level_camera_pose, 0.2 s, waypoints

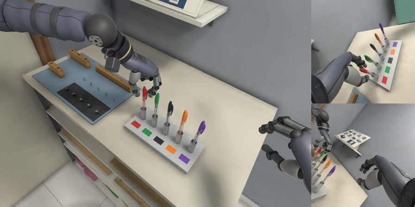R 258 312 209, -5 68 73, -5 -73 68, 22, tips 15 28 125, 23 65 125, 7 66 126, -10 40 66, -21 39 60. L -4 400 423, 0 100 0, -98 0 -21, 24, tips 15 -27 125, 24 -66 125, 7 -66 125, -10 -40 66, -22 -39 59. Base. Camera 553, 6 72 69, 100 -8 0
R564578302495568573495427568022t500500500i500500500m500500500r500500500l500500500 L499600356500600500402500479024t500500500i500500500m500500500r500500500l500500500 B500500500

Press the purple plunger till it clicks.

L499598356500600500402500479024i500499500
